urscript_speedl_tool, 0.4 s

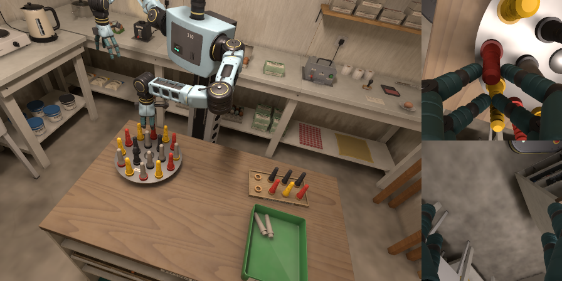R -459 562 1155, 0 100 0, 76 0 -65, 112, tips 19 -66 131, 19 66 131, -19 66 131, -19 -66 131. L -193 715 789, 0 100 0, 14 0 -99, 17, tips 19 16 129, 19 -17 129, -19 -8 128, -19 8 128. Base. Camera 829, 9 70 71, 99 -13 0

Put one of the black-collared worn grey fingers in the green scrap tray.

speedl(in_tool([0.000, 0.000, 0.000, 0.00, 0.00, 0.00]), a=5) # right
rq_move(0) # right
set_thumb([0.000, 0.000, 0.000]) # right
set_index([0.000, 0.000, 0.000]) # right
set_middle([0.000, 0.000, 0.000]) # right
set_ring([0.000, 0.000, 0.000]) # right
speedl(in_tool([0.000, 0.000, 0.000, 0.00, 0.00, 0.00]), a=5) # left
rq_move(202) # left
set_thumb([0.000, 0.006, 0.004]) # left
set_index([0.000, -0.006, 0.003]) # left
set_middle([0.000, -0.025, 0.006]) # left
set_ring([0.000, 0.026, 0.006]) # left
set_base([0.000, 0.000, 0.000])
